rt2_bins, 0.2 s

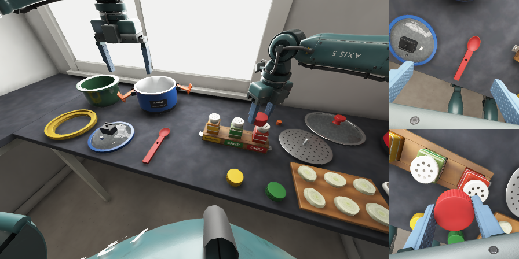R 511 -154 149, -1 1 -100, 47 -88 -1, 49. L 540 262 280, 0 0 -100, 0 -100 0, 110. Base. Camera 112 10 440, 73 9 -67, 12 -99 0

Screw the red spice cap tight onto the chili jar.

0 136 111 129 127 128 132 162 128 128 128 128 128 128 0 128 128 128
